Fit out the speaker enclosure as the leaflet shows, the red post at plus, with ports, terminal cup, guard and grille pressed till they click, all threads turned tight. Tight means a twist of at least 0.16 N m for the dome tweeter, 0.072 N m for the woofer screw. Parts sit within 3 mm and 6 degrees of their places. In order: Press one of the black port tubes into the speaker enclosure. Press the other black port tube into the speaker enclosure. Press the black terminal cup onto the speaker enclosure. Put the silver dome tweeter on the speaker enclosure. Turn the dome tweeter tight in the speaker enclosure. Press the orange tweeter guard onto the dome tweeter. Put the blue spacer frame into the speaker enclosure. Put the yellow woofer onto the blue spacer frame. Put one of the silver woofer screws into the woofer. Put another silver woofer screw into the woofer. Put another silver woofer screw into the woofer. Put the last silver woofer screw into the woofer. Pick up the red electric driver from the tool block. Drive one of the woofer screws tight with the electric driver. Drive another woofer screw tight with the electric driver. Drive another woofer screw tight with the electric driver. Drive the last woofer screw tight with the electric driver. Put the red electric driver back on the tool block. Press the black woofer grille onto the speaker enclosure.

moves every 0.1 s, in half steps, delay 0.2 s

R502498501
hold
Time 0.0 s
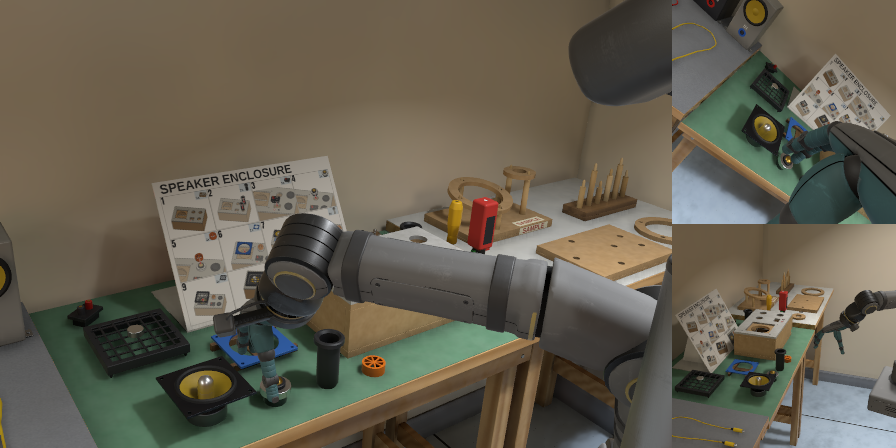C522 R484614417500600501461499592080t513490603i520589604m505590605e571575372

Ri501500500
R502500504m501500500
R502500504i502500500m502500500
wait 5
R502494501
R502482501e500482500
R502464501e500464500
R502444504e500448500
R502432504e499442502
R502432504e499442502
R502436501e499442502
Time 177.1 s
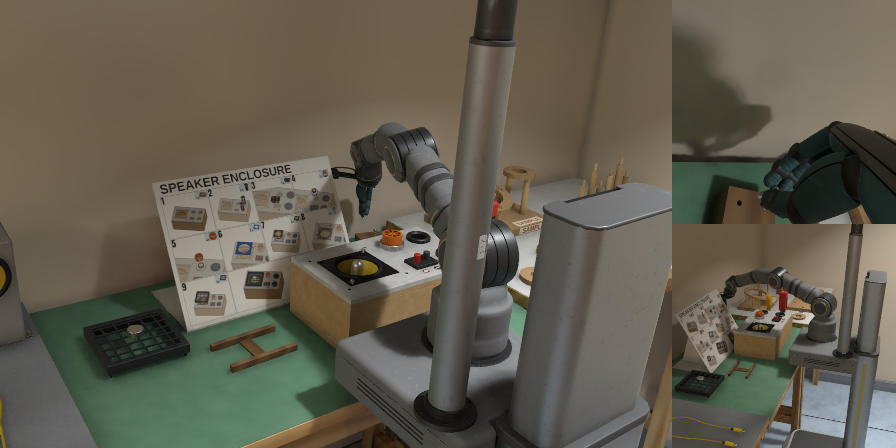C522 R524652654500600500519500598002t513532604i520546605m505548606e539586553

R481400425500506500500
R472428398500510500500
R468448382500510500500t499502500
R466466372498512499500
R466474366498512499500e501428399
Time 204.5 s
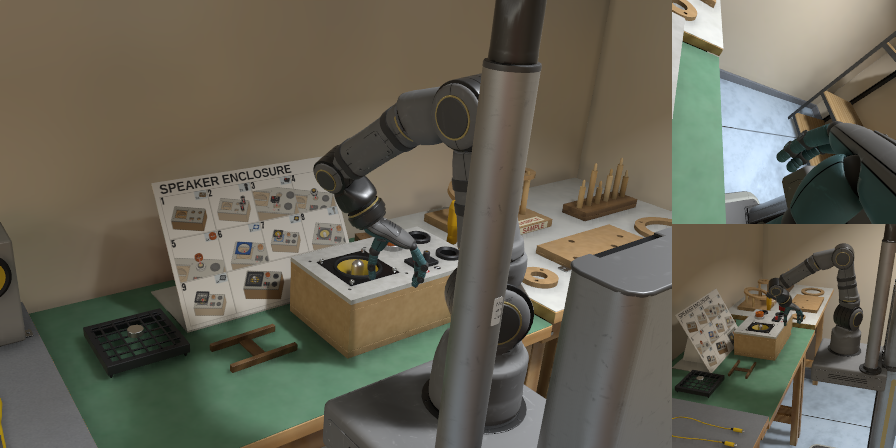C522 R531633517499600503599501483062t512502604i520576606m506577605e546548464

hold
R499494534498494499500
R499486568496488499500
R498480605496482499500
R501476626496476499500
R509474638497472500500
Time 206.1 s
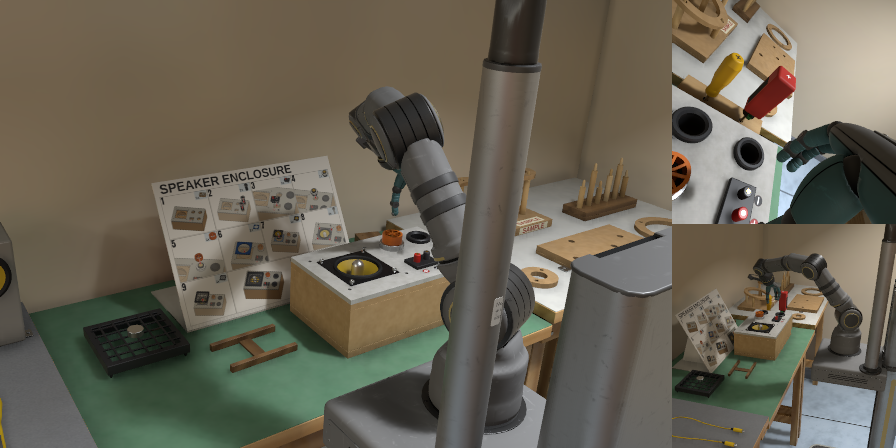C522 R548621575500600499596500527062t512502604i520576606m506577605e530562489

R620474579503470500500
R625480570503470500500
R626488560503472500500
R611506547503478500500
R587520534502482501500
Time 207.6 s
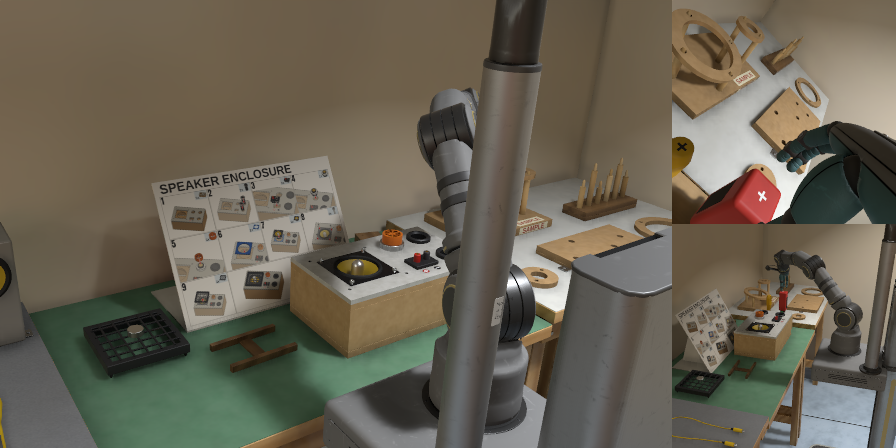C522 R585619597500600500583500555062t512502604i520576606m506577605e546567504

R504562501
R502558501
R500552500
R500536500
hold
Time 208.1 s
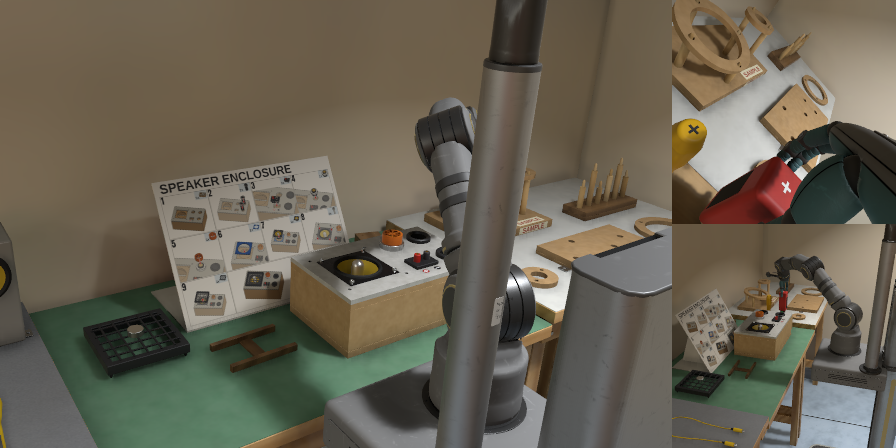C522 R586630597500600500582500557062t512502604i520576606m506577605e545569506

hold
Rt500503500i500499500m500497500
Rt500505500i500497500m500495500
Rt500505500m500495500
Rt500505500i500496500m500495500
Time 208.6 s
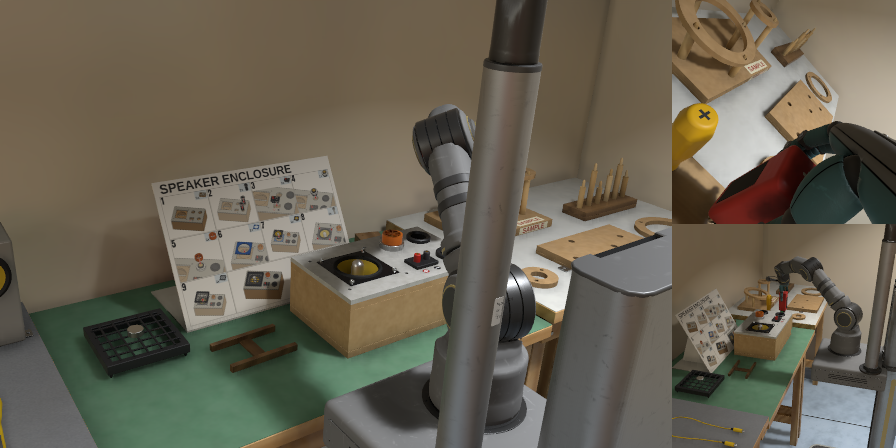C522 R586634597500600500582500557059t512503604i520576606m506575605e545570506

Rt500505500i500496500m500495500
Rt500504500i500496500m500495500
Rt500504500i500496500m500495500
Rt500504500i500496500m500495500
Rt500504500i500496500m500495500
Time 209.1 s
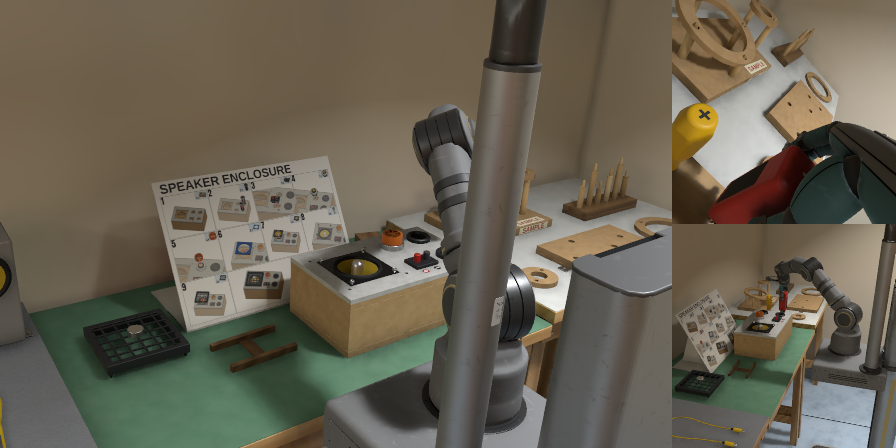C522 R586634597500600500582500557046t512510604i520570606m506567605e545570506

Rt501500500i500495500m500495500
Rt500499500i500495500m500500499
Ri500494500
Ri500494500m500501500
Rt500506500i499497500m500497500
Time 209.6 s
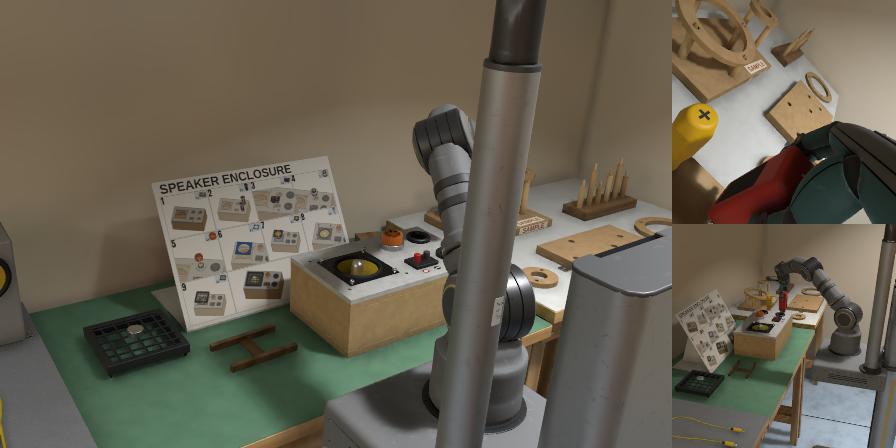C522 R586634597500600500582500557040t513511605i520563606m506564605e545570506

Rt501516498i499494499m500492499
Rt502525495i499490497m499488497
Rt502526494i499488497
Rt502527493i498486496m499487496
hold
hold
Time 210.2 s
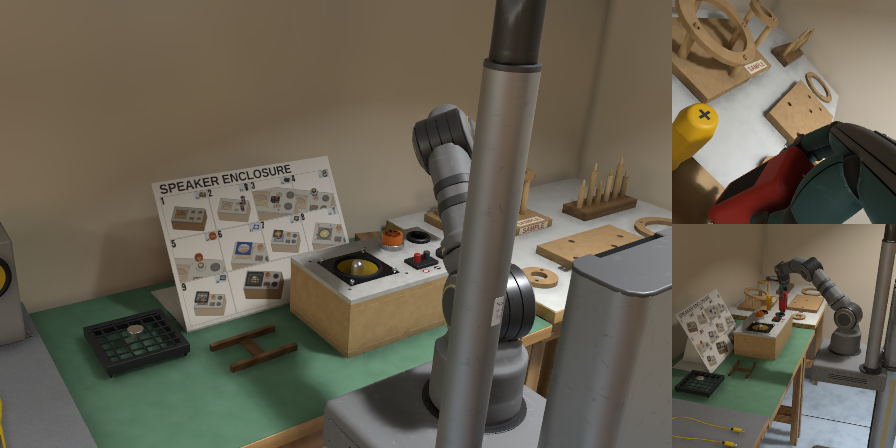C522 R586634597500600500582500557036t512513604i520562605m505562605e545570506

R500470500
R500438500
R500402500
R498382499
R483376495
R465376491
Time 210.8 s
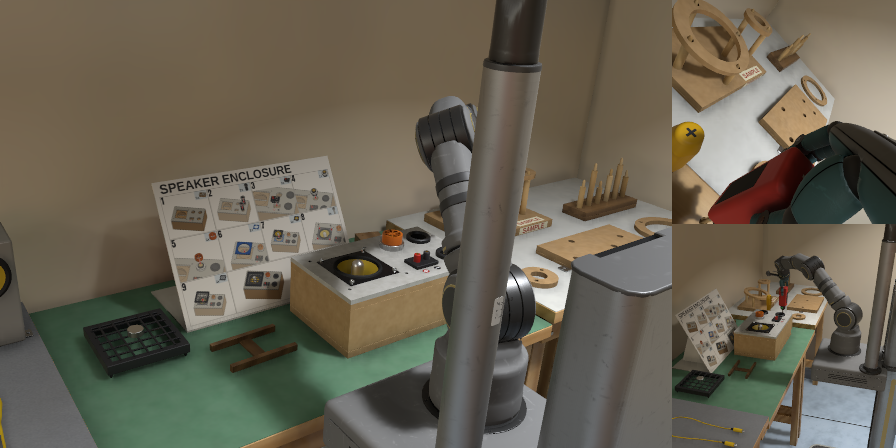C522 R586622597500600500582500557036t512513605i519562605m505562605e546567504

R442384484
R422394477
R403412471
R387430468
R379448465
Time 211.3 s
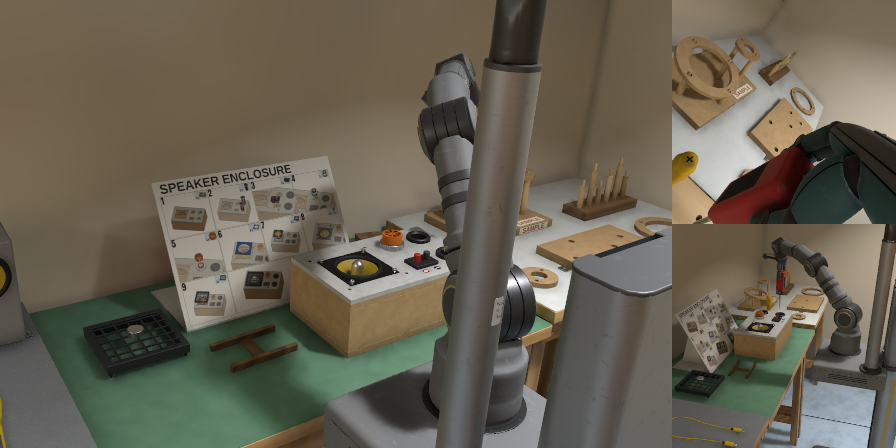C522 R574599594500600500582500557036t512513605i519562605m505562605e545563499

R373460463
R373468463
R371472462
R370476463
R370484463
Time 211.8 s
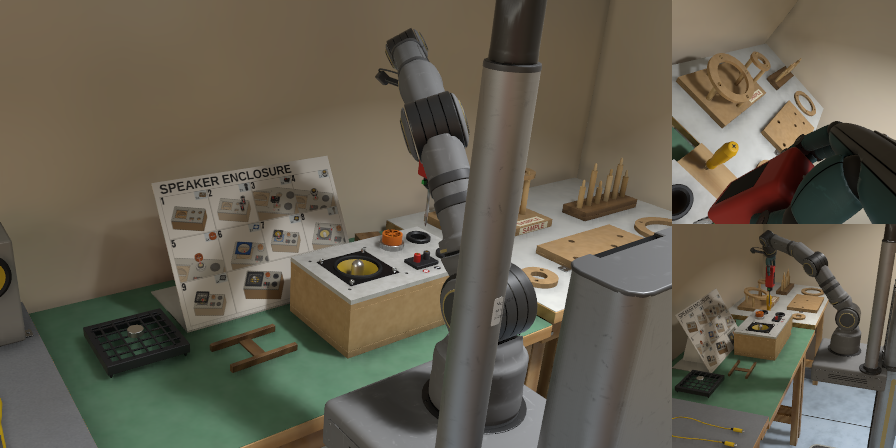C522 R549591587500600500582499557036t512513605i519562605m505562605e537561493

R377512464
R387540468497500500500
R413558474
R442560484
R471542491
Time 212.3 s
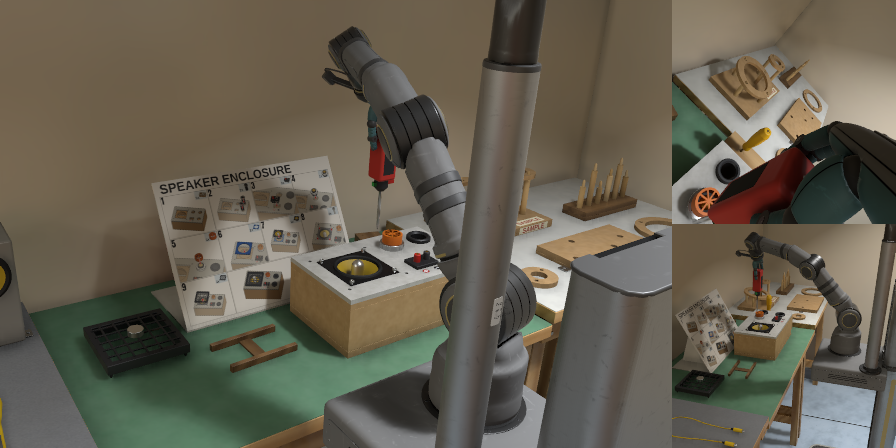C522 R523596579500600500582500557036t512513605i519562605m505562605e529562490

R488522495
hold
hold
hold
R506502502
